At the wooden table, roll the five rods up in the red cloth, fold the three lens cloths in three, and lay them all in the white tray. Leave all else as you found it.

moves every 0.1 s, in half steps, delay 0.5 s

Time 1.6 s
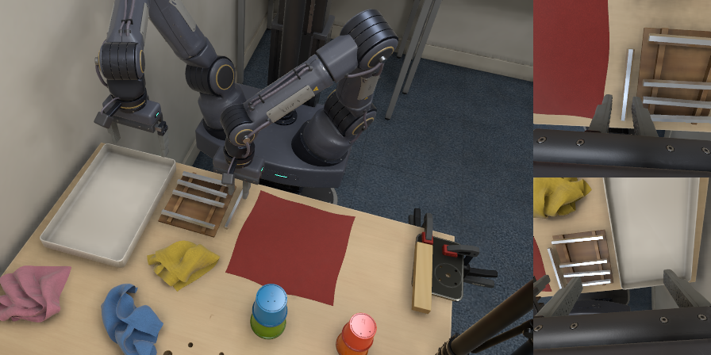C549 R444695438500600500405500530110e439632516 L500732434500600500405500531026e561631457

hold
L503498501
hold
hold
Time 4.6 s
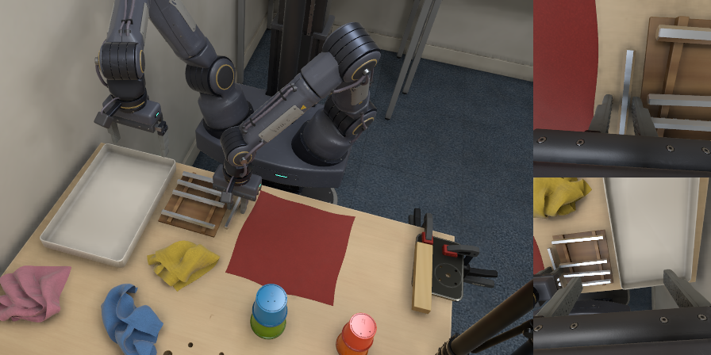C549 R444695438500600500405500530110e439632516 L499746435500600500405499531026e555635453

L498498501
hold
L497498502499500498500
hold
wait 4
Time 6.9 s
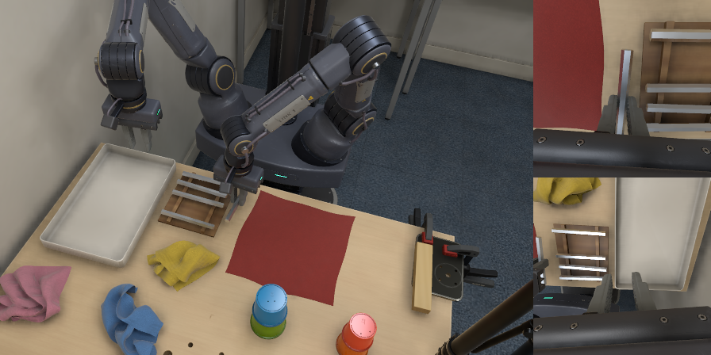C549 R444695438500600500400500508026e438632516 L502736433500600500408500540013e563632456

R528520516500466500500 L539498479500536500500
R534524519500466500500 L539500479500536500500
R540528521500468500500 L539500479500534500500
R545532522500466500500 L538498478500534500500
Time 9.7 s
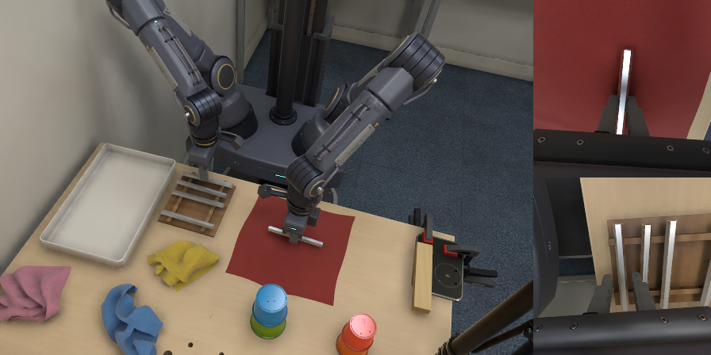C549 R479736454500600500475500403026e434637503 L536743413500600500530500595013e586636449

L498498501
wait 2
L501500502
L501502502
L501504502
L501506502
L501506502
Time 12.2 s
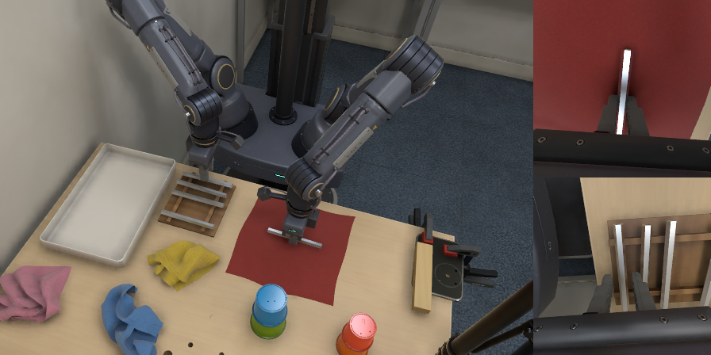C549 R479736454500600500475500403026e434637503 L536746413500600500530500595014e585637447

R501512502 L509456499
R501512502 L525448499
R501510502 L541450499
R501510502 L558460496
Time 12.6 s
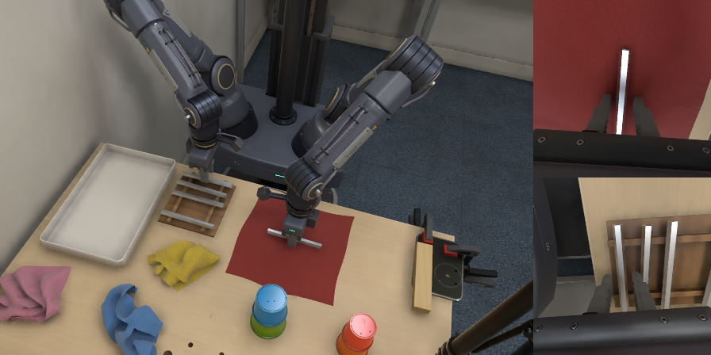C549 R479738453500600500475500403026e433638501 L536745413500600500530500595030e586636448

R500508500 L567474496
R500506500500502500500 L572482497
L572484497
R501500502 L574486496
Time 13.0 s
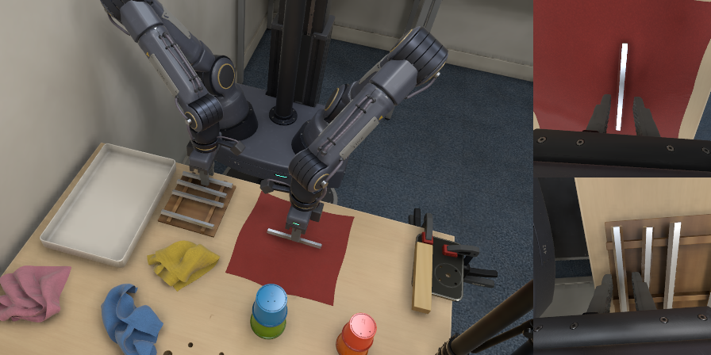C549 R479740453500600500474500403026e433639499 L540736413500600500530500595030e590633456

L574486496
L570486496
L567486496
L556488497
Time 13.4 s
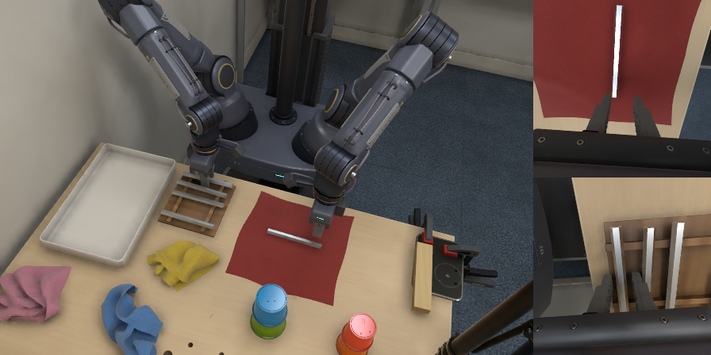C549 R479742453500600500473500404026e433639498 L553731412500600500530500595030e596631465

L545490497
L532494500
L519496501
L510498501
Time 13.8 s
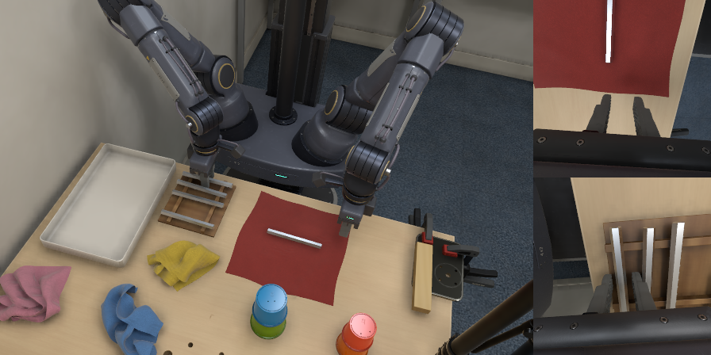C549 R479742453500600500473500404026e433639498 L568728410500600500530500595030e599630472

hold
L501498502
hold
R499500503500500500474
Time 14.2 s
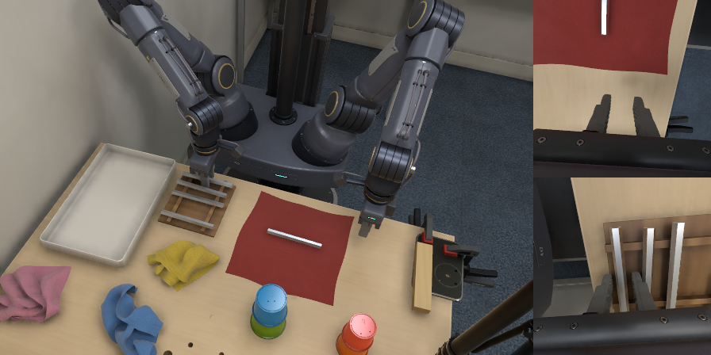C549 R479742453500600500473500404026e433639498 L577726410500600500531500595030e600629474

hold
R498500501499500498500
hold
hold
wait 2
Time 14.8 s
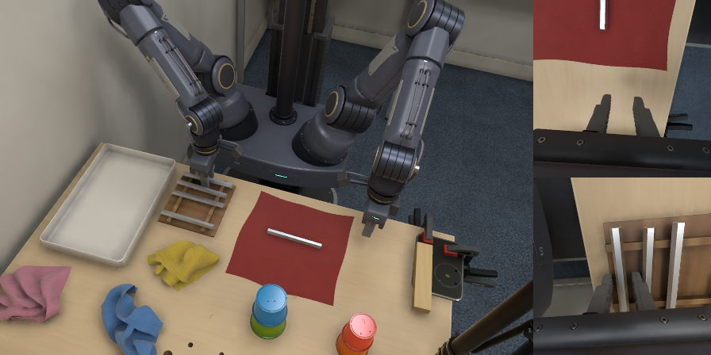C549 R479742453500600500473500404026e433639498 L578726410500600500530500595030e600629474

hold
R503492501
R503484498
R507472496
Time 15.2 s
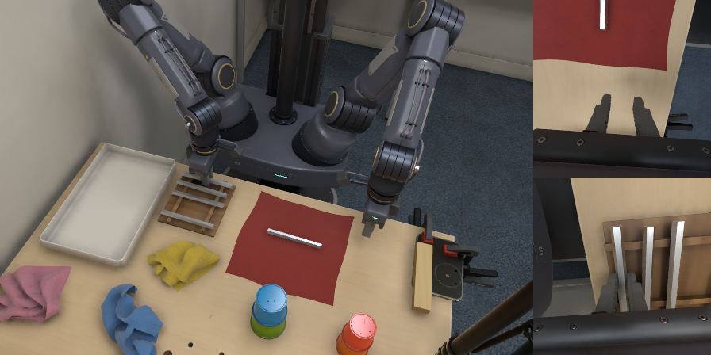C549 R479742453500600500473500404012e432639498 L578726410500600500530500595030e600629474

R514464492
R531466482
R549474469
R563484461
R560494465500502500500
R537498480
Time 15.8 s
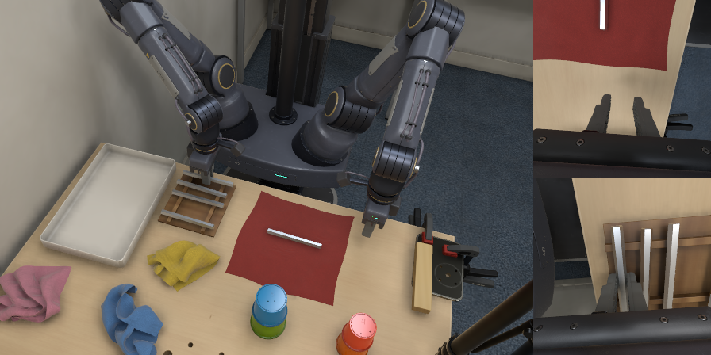C549 R480738453501600500473500404013e434638500 L578726410500600500530500595030e600629474

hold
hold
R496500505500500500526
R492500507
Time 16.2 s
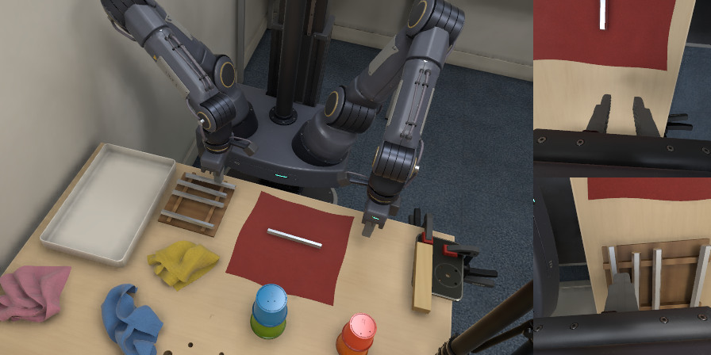C549 R491734446500600500473500404000e437640489 L578726410500600500530500595030e600629474

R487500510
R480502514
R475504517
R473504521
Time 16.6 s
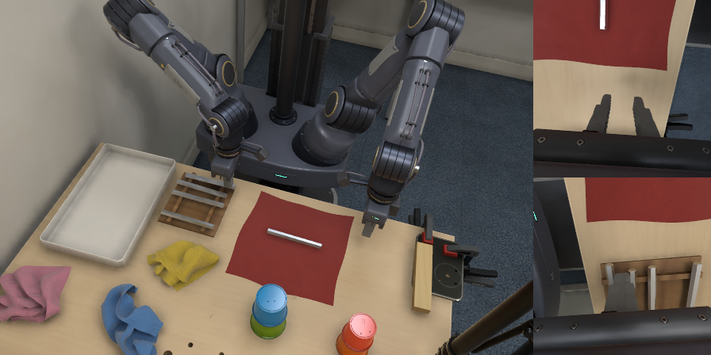C549 R494734444500600500472500404000e438640488 L578726410500600500530500595030e600629474

R473504521
R473504521500498500500
R473508518
R473514518
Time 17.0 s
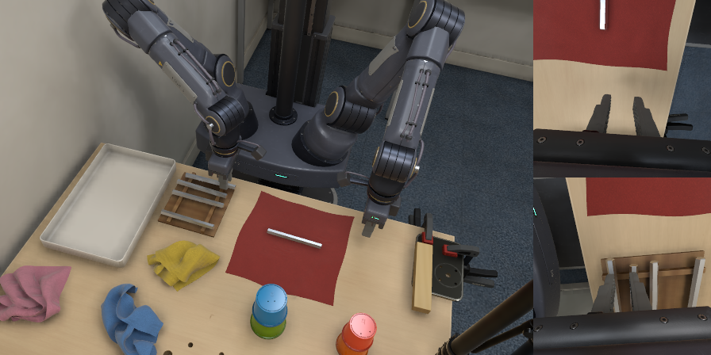C549 R490734447500600500473500404026e437639492 L578726410500600500530500595030e600629474

R480520514
R485526511
R494524506
R498522504
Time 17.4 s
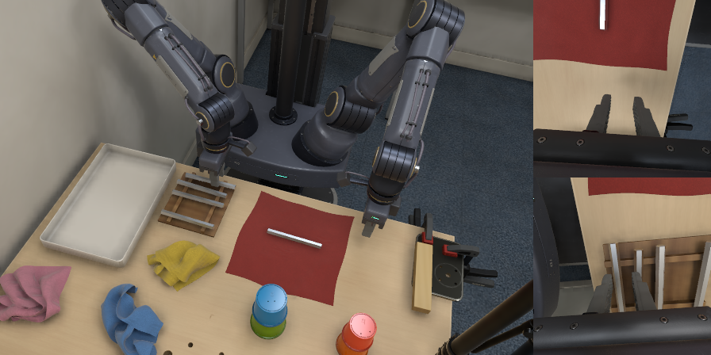C549 R484736450500600500473500404026e435638497 L578726410500600500530500595030e600629474

R499516503
R498510501
hold
hold
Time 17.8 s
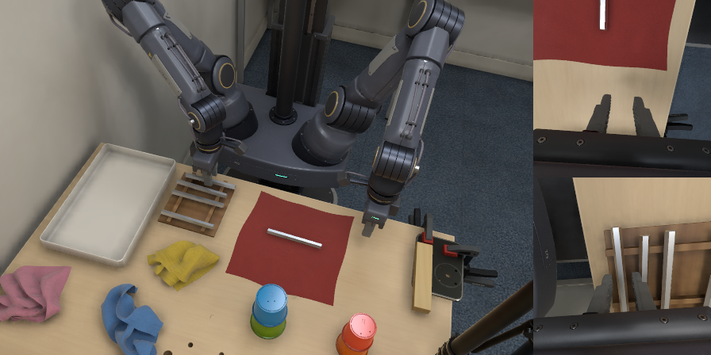C549 R481740452500600500473500404026e434639498 L578726410500600500530500595030e600629474

hold
R501500502498500501493
hold
R500500500
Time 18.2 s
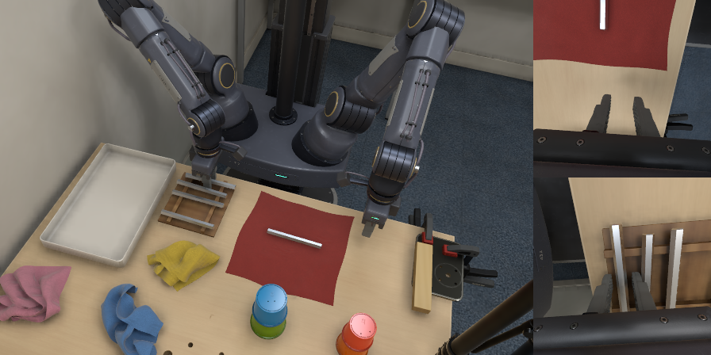C549 R481743452500600500473500404026e433639496 L578726410500600500530500595030e600629474

R500498500500498500493
hold
R501498502500500500495
hold
R501500502500500500495
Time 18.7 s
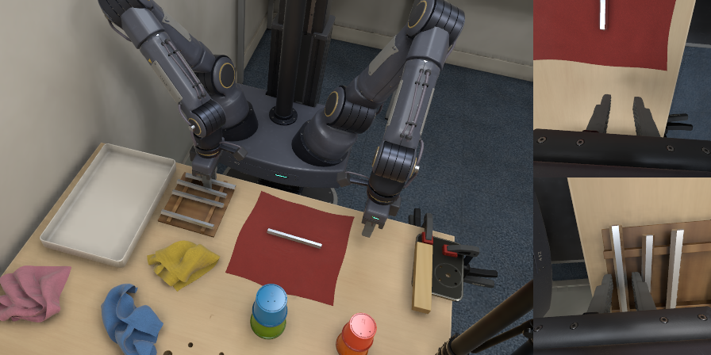C549 R481743452500600500473500404019e434639496 L578726410500600500530500595030e600629474

R499500503500500500504
hold
hold
R500498500
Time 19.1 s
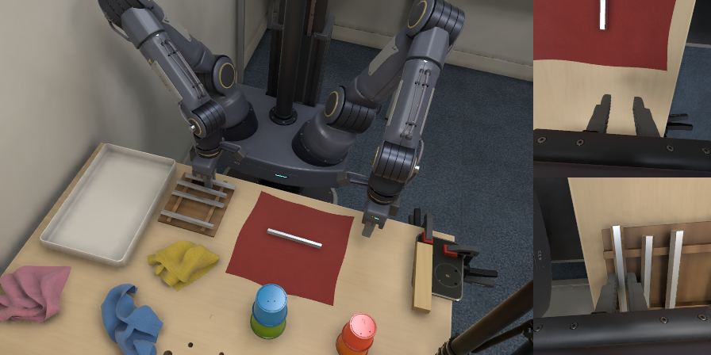C549 R481743452500600500474500404013e434639496 L578726410500600500530500595030e600629474

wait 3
R501492502
R501484502
R503470501
R510462497
R526460485
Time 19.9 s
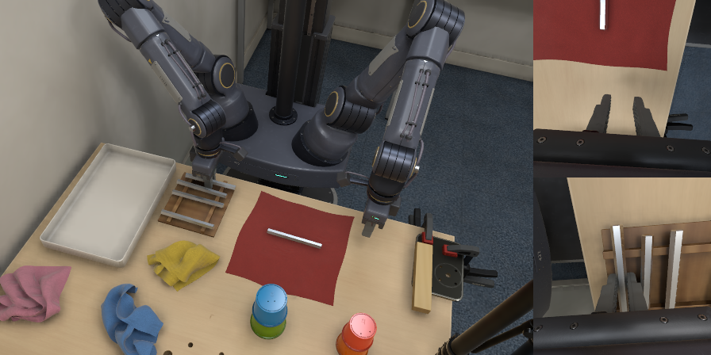C549 R481743452500600500474500404013e434639495 L578726410500600500530500595030e600629474

R545468474500502500500
R558482464
R566492459e521522425
R571498456e528526421
